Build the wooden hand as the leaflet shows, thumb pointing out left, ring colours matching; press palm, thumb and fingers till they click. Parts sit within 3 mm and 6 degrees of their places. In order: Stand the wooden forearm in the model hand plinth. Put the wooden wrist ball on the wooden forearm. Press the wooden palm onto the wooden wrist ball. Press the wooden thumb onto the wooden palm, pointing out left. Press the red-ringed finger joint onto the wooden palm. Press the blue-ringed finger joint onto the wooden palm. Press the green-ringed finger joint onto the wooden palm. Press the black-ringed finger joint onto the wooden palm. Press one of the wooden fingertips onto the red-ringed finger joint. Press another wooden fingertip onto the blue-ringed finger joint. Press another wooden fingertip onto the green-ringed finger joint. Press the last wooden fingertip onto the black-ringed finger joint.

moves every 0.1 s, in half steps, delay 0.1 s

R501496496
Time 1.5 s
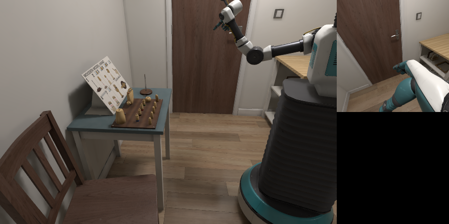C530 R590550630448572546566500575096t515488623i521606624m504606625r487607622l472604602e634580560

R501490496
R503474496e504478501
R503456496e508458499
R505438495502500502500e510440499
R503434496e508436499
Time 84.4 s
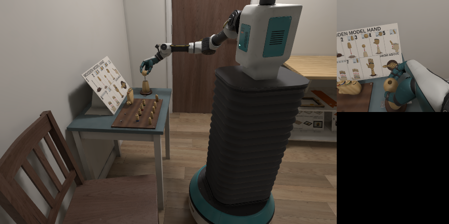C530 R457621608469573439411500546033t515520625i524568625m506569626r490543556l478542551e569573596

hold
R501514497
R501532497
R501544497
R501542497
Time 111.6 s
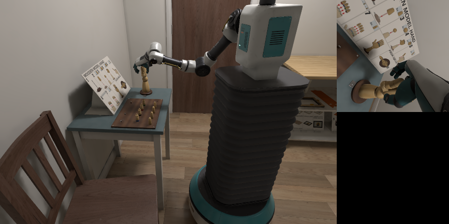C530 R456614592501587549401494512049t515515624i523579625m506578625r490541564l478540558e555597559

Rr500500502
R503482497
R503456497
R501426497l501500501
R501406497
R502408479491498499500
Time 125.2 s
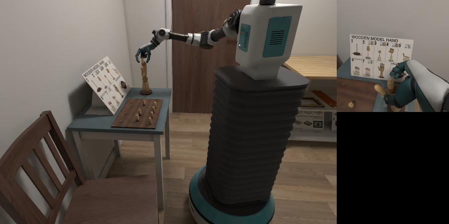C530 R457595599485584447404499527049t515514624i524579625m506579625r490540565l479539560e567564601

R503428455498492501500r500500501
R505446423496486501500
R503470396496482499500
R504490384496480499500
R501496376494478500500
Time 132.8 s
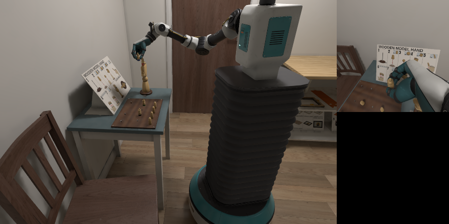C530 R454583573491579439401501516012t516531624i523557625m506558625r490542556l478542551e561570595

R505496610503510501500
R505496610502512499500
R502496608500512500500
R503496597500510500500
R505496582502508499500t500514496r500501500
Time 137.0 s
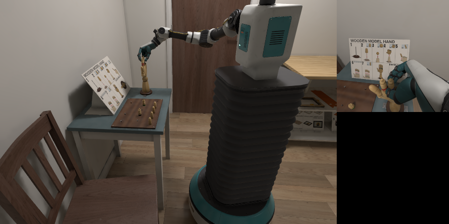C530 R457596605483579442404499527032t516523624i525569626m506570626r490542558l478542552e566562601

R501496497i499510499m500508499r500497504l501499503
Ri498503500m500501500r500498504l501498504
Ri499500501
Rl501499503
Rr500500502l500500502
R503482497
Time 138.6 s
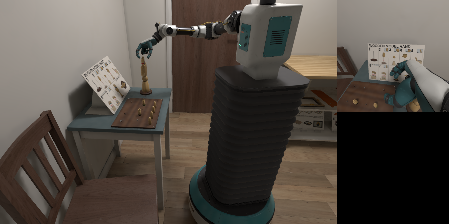C530 R462586572484578440403499525049t515515624i524579626m506579625r490540566l479539560e575559606

R508584424
R503604449496498501500
R499616471
R498620486498500501500
R498620494498500501500
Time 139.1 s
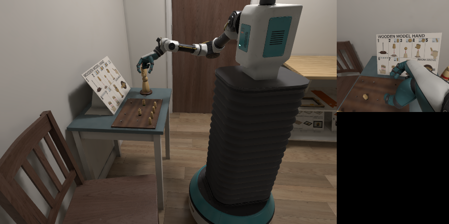C530 R464608558484576437403499524049t515515624i524579626m506579625r490540566l479539560e576585589

R499622496496498501500
R497622497
R497608497
R497586497500500500500
R499558498
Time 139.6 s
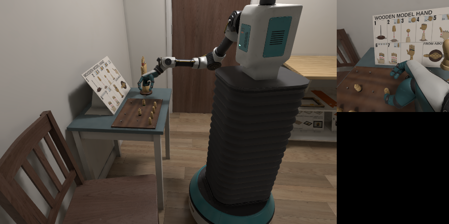C530 R463636558484574435403500523049t515515624i524579626m506579625r490540566l479539560e575596576

R501526497
hold
hold
hold
R497510490t500505501i500495500m500495501
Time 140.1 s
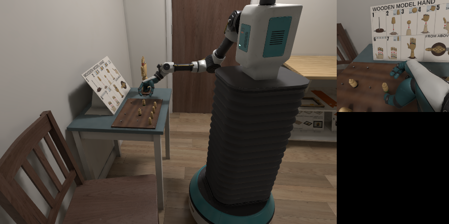C530 R463642558484574435403500523049t515515624i524579626m506579625r490540566l479539560e574597575

R492526481
R490540474i500494500m500495500
R490542474t500505500i500494500m500494500
R490540476t500505500i500494500m500494500
R492534480t500505500i500494500m500494500
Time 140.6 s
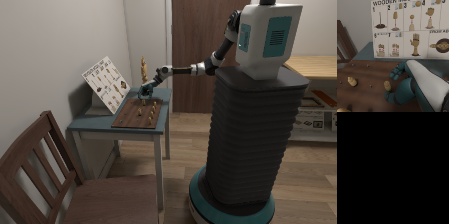C530 R461650553484574435403500523035t515521625i524571626m506571626r490540566l479539560e570600567

R495520485t500505500i500494500m500494500
Rt500505500i500494500m500494500
R501496497500500500500t500505500i500494500m500494500
Rt500506500i500494500m500494500
Rt500506500i500494500m500494500
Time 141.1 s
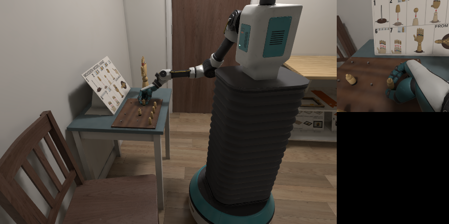C530 R460654551485574435403500523019t515528625i524562626m506562626r490540566l479539560e569601565

Rt500506500i500494500m500494500
Rt500502499i500497499m500498499
Rt500508497i499496498m500496497r500500499l500500499
Rt501515495i499494497m499494496r500500497l500500497
Rt502519494i498493497m499492496l501500497
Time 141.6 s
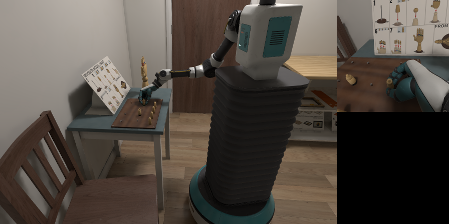C530 R460654551485574435403500523013t515530625i524558625m506559625r490540566l479539559e569601565

Rr500500497
Rr500500497l501501497
Rt501516495i499492498
Rr500500497
Ri499492497r500500497l500500498
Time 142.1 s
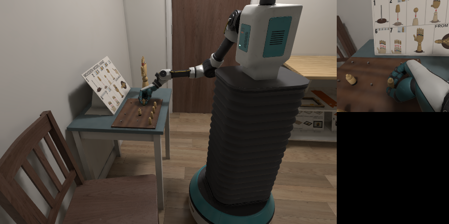C530 R460654551485574435403500523011t515532624i524558626m506559625r490540561l479540555e569601565

hold
Rr500501497l500500498
R500496500
hold
Rr499501499l500501499
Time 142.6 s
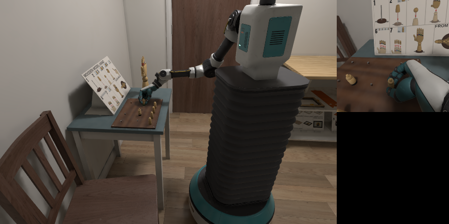C530 R459654551485574435403500523011t515532624i524557625m506559625r490541557l479540552e568601565

hold
hold
R502468499r500501499l500501499
R502438499
R501406497
R503392495
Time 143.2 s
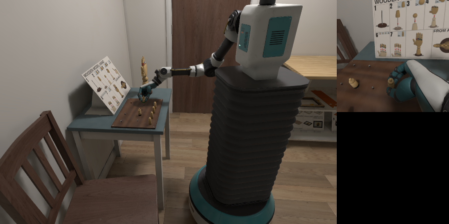C530 R459645551484574435403500523011t515532624i524557625m506559625r490542556l478542551e571600568

R500380494502500499500
R500374492
R500374492502502499500
R498370492
R498370492502500499500
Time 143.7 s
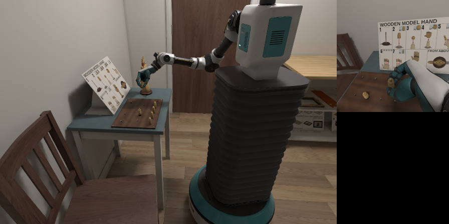C530 R459616550484575436403500524011t515532624i524557625m506559625r490542556l478542551e571594577

R498372494502500499500
R497372505502500499500
R497380524502500499500
R496398554504500499500
R497420576
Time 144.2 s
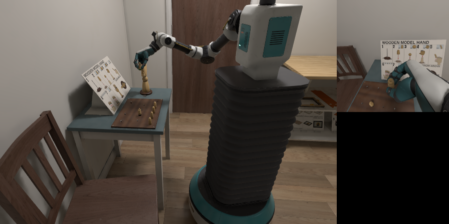C530 R458588554484577438403500525011t515532624i524557625m506559625r490542556l478542551e565581588

R495446598502502499500
R496468608502502499500
R495484612
R497492612
R495496612502502499500
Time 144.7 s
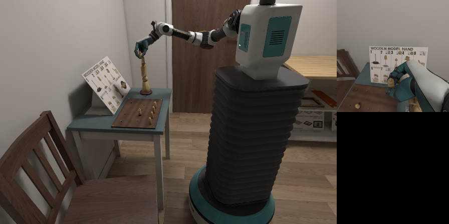C530 R456581580484578439403500525011t515532624i524557625m506559625r490542556l478542551e567562602

R496496614504502499500
R495496612
R496496610
R497498593503500501500
R499498571
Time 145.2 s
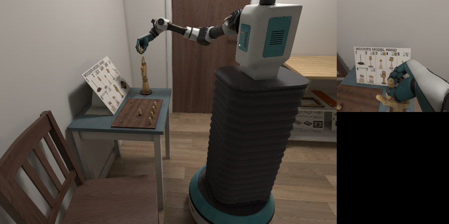C530 R455581607484579440403500526011t515532624i524557625m506559625r490542556l478542551e561558601

R500498540
R502496514502502499500
R504496499
hold
hold
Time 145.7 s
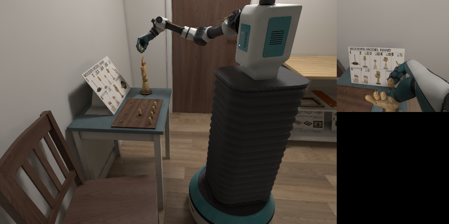C530 R454581612484579441404500527011t515532624i524557625m506559625r490542556l478542551e558558599

hold
hold
R505496496
hold
R505496496
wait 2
R508514493503500501500
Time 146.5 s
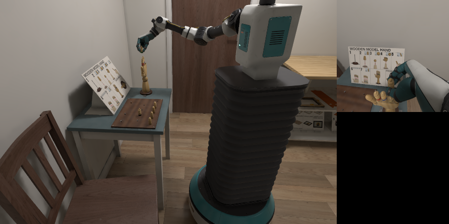C530 R455581612484579441404500527011t515532624i524557625m506559625r490542556l478542551e559558600

R515532489504500501500
R519548488507500502500
R519550488507500502500
R514546491
R506534494
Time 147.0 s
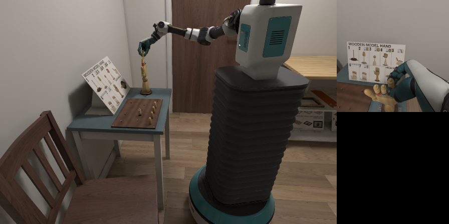C530 R458591610483581445404498527011t515532624i524557625m506559625r490542556l478542551e566559602

R501524497
R501518497
R501512497
R503508495
R503506495
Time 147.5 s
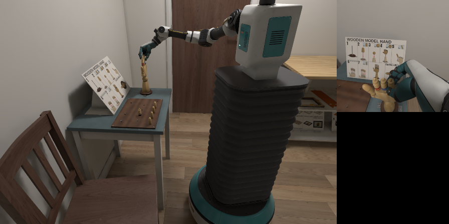C530 R458597610483581445404498527011t515532624i524557625m506559625r490542556l478542551e565562601

hold
hold
hold
R503506497497500499500t501524491i497488496m500489495l500500501
R504508499496500499500t502530487i497485494m500486493
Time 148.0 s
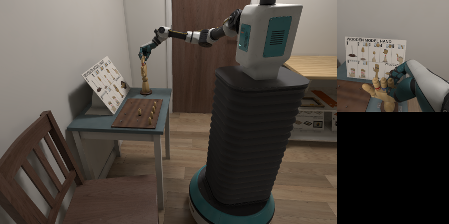C530 R458597610482581445404497527011t516532624i524557625m506559625r490542556l478542551e565562601

R503514497496500499500r500501500
R503516495m499485493l501500500
R500520494
R500522492
hold
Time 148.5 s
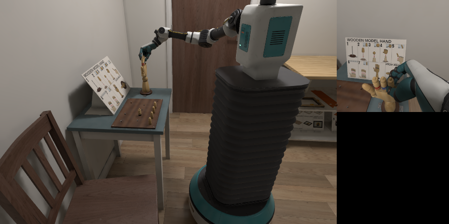C530 R458598610482580443404497527010t516533624i525557625m506559625r490543556l478542551e564563600

hold
R503506495
R503496497
R502492499t500528488i496484493
R502490499
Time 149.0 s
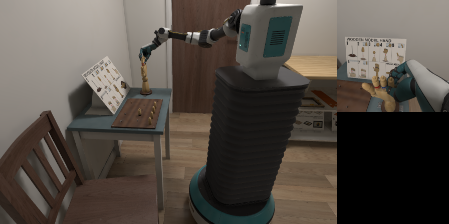C530 R458599610482580443404498527010t516534624i525557625m506559625r490543556l478542551e565562601

hold
R504490499
hold
hold
Rt500522492i497488495m500488495
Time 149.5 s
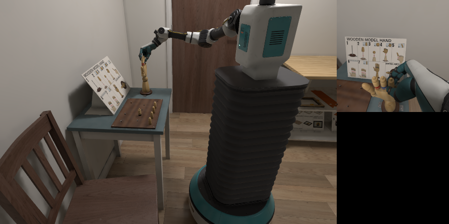C530 R458598610483580443404499527010t515533624i524557625m506559625r490543556l478542551e565562601

Rt500508498i499496499m500496499
Rt500499500i500501500m500501500
Rt500497500i500503500m499503500
Rt500496499i500505499m500505499
Rt500484499i500517499m500517499r500498503l501498502
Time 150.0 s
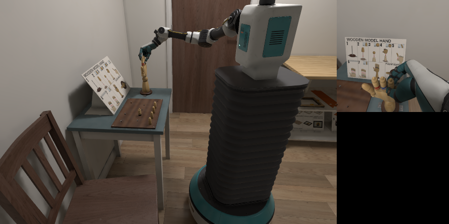C530 R458597610483580443404498527017t515530624i524561625m506562626r490543556l478542551e565562601

Rt500483500i500520500m500517500r500497504l500499503
Rt500488500i500515500m500513500r500498506l501498506
hold
Rr500500502l500500503
Rt500500501r500500502l500500502
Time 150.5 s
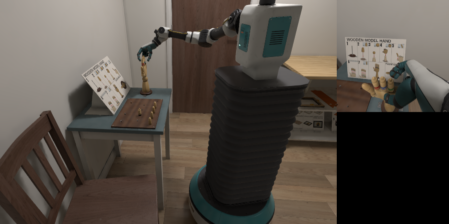C530 R458598610483580443404498527049t515515624i524579625m506579625r490541563l479540557e565562601

Ri500499501r500500502l500500502
R503492497
R501468497r500500502
R502442493r500500502l500499501
R502424472498496501500
R503430442498494501500
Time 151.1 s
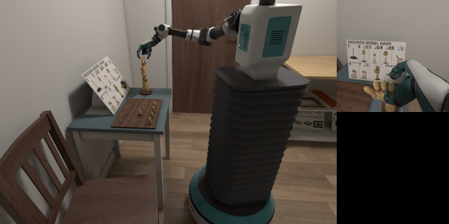C530 R458590609483580443404498526049t515515625i524578626m506579625r490540566l479539560e566558603

R504452411498490501500
R503476388498490501500
R501494376497488499500
R500496372496488499500
R500498372496486499500
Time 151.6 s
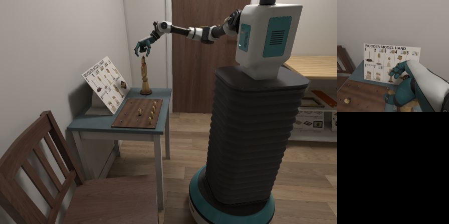C530 R458584584488579440402499518049t515515625i524578626m506579625r490540566l479539560e568560603

R501500374496486501500
R501508374498486501500
R500518379498488501500
R499538383497486499500
R498558394496486499500
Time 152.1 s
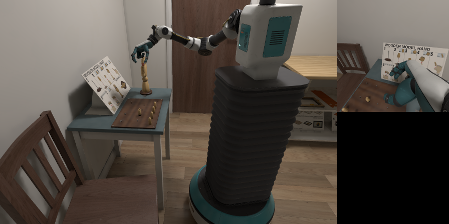C530 R458588555495578437400499507049t515515625i524578626m506579625r490540566l479539560e562578590

R497578409496486499500
R498594425498486501500
R498606440498486501500
R497612449498486501500
R496614453497488499500
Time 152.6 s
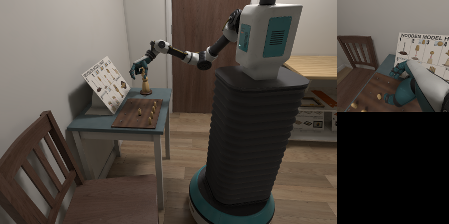C530 R458610538503576435400500496049t515515625i524578626m506579625r490540566l479539560e559593571

R497612455498488501500
R497612455498488501500
R497608457498490501500
R498592461498492501500
R499568471498494501500
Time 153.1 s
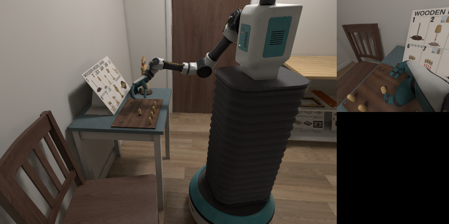C530 R457637528509574434401500486049t515515625i524578626m506579625r490540566l479539560e556599556

R501536483500496500500
R502512493
hold
R502496499
hold
R500504494t500505500i500494500m500495500
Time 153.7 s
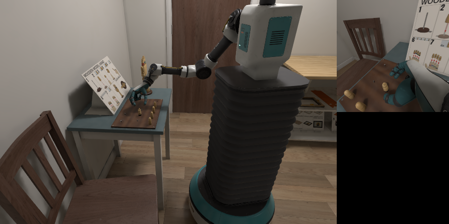C530 R457642526510574434401500484049t515515625i524578626m506579625r490540566l479539560e555599554

R502518485
R501532477t500505500i500493500m500495500
R501542470t500505500i500493500m500495500
R501542470t500505500i500493500m500495500
R502538474t500505499i500492499m500495500
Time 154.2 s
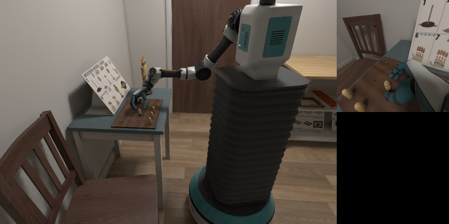C530 R456650521511574434401500484033t515522625i524568626m506571625r490540566l479539560e554600549

R500526481t500505499i500493499m501495500
Rt500505500i500493500m501495500
Rm500495500
Rt500503500i499495500m500495500
Rt500505500i499493500m500495500
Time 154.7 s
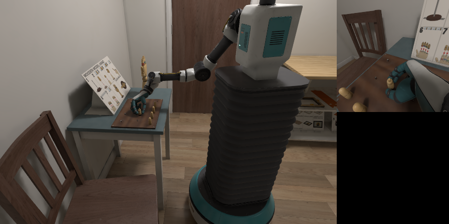C530 R456654519510574434401500484018t515528625i524559626m506564625r490540566l479539560e553600547

Rm500495500
Rt499500500i500499499m500495500
Rt500499500m500495500
Rt500506498i499494498m500498499
Rt501513497i499491498m499497498r500500497l501501498
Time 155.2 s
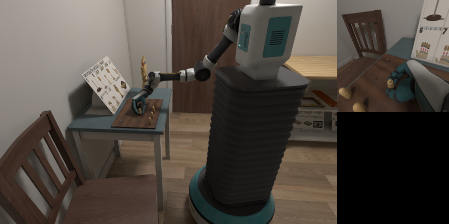C530 R456654519510574434401500485014t515529625i524557626m507559626r490540566l479539560e552600547

Rt501515496i498490498m499496497
Rt501513497r500500497l501500497
Rm500495498r500500497l501500497
Rr500500497
Rr500500497l500500498
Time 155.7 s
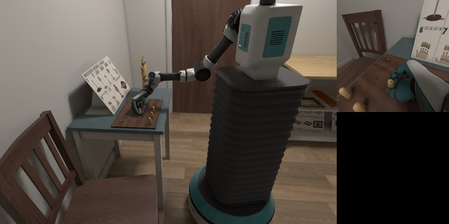C530 R456654519510574434401500484011t515531624i524555626m506559625r490540561l480539556e553600547

R502492499r500500497l500500498
R502470499
R502440499r500501497l500501498
R502408499501502502500
R502390499500504500500t503513496l500501498
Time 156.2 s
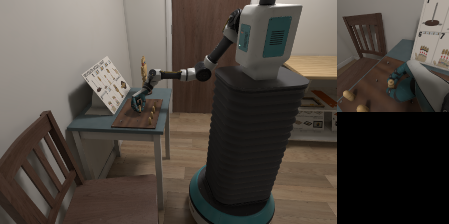C530 R456645519510575434401500485011t514531624i524555626m506559625r491541558l479540553e555601548

R502378499502508499500t503515496i498491497m500494498r499501499
R503374501502510499500t503516495i498490496m500493497r499501499l500501499
R503372501502512499500t503517495l500501499
R503372503502512499500r500501499
R501370504502512499500
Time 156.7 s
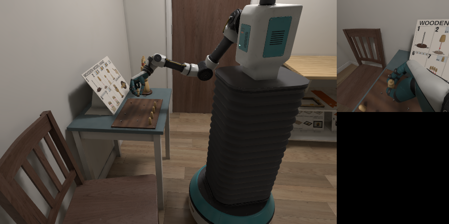C530 R456616520504576435400500494011t515531624i524554626m506559625r490542556l478541551e557600553

R502372506502512499500
R502374518503512501500
R502382535503512501500
R502398560502512499500
R502420581502512499500
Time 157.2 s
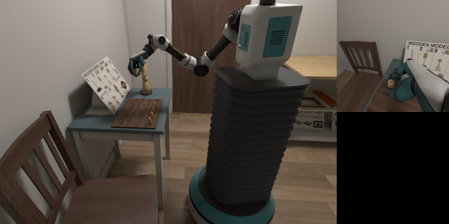C530 R456588526497577436400500504011t515531624i525554626m506559625r490542556l478542551e551594561

R504446599502512499500
R504470608502510499500
R503486612502508499500
R503492612500508500500
R503494612500508500500
